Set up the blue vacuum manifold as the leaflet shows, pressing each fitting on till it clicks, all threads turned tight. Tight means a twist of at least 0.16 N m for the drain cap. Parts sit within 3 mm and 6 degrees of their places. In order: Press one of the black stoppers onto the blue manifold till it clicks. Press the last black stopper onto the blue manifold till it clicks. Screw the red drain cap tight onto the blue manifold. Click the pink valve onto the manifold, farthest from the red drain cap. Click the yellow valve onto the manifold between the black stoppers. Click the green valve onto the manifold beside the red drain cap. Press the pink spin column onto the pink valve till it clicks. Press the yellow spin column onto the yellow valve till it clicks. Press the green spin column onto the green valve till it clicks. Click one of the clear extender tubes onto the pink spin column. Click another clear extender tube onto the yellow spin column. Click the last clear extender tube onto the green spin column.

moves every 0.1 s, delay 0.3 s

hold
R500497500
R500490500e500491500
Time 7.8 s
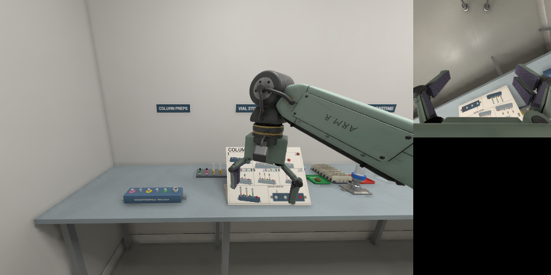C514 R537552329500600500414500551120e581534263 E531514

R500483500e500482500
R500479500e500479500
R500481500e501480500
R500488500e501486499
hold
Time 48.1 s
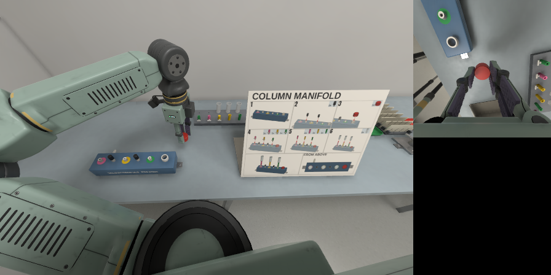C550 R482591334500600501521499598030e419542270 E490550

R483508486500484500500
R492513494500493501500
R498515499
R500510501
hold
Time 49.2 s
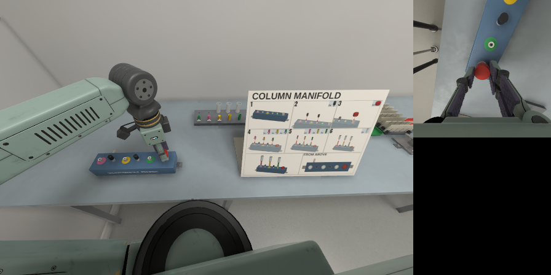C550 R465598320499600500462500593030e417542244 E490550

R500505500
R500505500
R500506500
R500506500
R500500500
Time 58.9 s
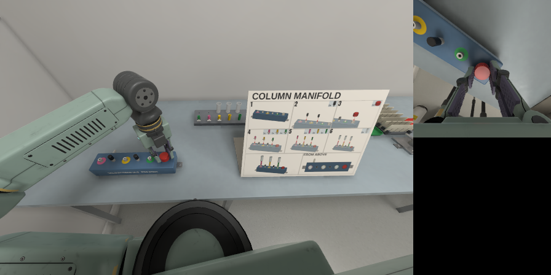C550 R465602320500600500579500561030e412555248 E490550

R500500500500557499500e501499500
R500500500500558500500e499502499
R500500500500557500500e500501500
R500500500499558500500e501495499
R500500500500557500500e500501500
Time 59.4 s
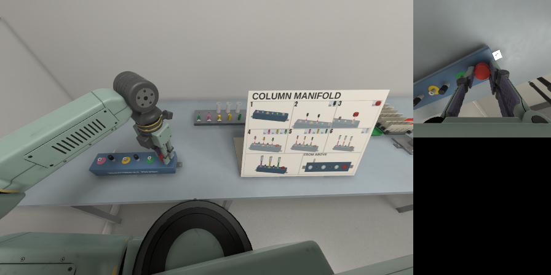C550 R465602320499600500586501449030e412555248 E490550

R500500500500556500500e500501500
R500500500499557500500e500500502
R500500500500557500500e501500502
R500500500500557500500e500500499
R500500500499558500500e499502502
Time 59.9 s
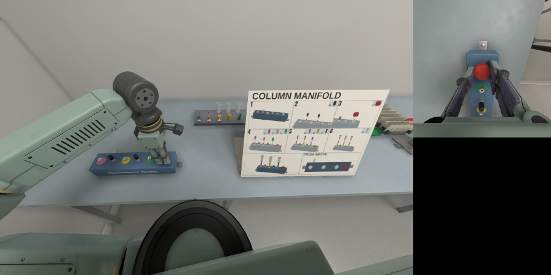C550 R465602320500600501505501400030e412556248 E490550

R500500500499557500500e500499501
R500500500500558500500e500502502
R500500500500558500500e500501501
R500500500500558500500e499506504
R500500500500545500500
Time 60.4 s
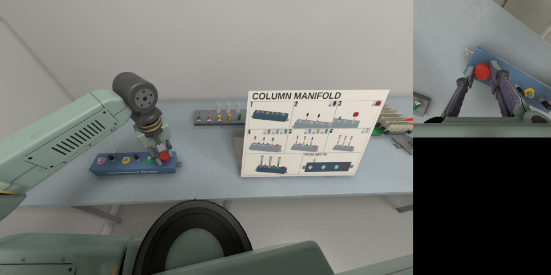C550 R465602320500600500409501458030e412556248 E490550

R500500500500521500500
hold
hold
R500500500500500500512
hold
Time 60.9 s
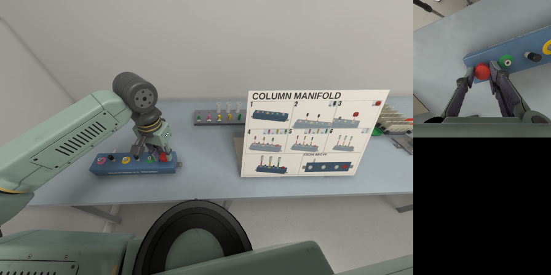C550 R465602320500600500405500530030e411560250 E490550

hold
hold
R500500500500496500500
R500500500500477500500
R500500500500456500500
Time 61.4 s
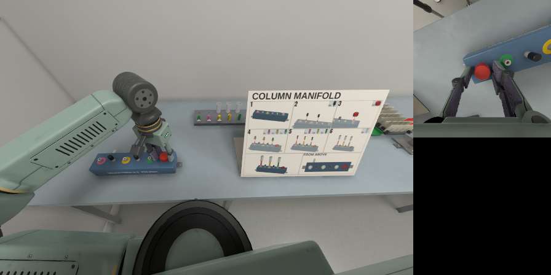C550 R465602320500600500405500531042e411560250 E490550

R500500500500447500500e508471489
R500500500500445500500
R500499500500445500500
R500500500500445500500e505487496
R500500500500445500500e502494498
